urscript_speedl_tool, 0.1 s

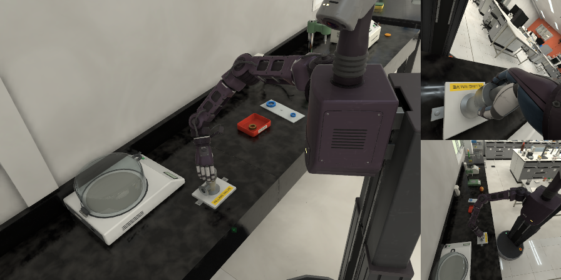R -91 873 941, 0 100 0, 10 0 -99, 47, tips 13 10 105, 18 69 105, 4 70 105, -11 64 102, -23 65 92. Base. Camera 970, -6 60 79, 99 10 0

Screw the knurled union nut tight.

speedl(in_tool([-0.003, 0.015, 0.001, -0.04, -0.05, 2.15]), a=5)
rq_move(152)
set_thumb([-0.001, -0.045, 0.010])
set_index([-0.003, 0.027, -0.001])
set_middle([0.000, 0.000, 0.000])
set_ring([0.000, 0.000, 0.000])
set_little([0.000, 0.000, 0.000])
set_base([0.000, 0.000, 0.00])
